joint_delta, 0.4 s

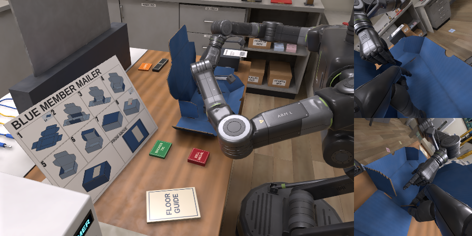R joints 80 45 -67 98 98 -69 -46, 505 -127 56, 18 0 -98, 0 100 0, 0, tips 15 41 124, 16 54 126, 7 45 62, -10 42 56, -22 41 51. L joints 77 28 -70 94 91 -69 -30, 473 3 13, 1 0 -100, -1 100 0, 69, tips 15 10 122, 16 -104 124, 6 -43 74, -10 -40 66, -21 -39 60. Torso joints 222. Base. Camera 299 948 637, 25 -77 -59, -95 -31 0

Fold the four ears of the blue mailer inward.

R498504500507501500504500t506516494i504482492m500499500r500500500l500500500 L538513519526521451536494t499501501i500512503m500500500r500500501l500500500 B500500500
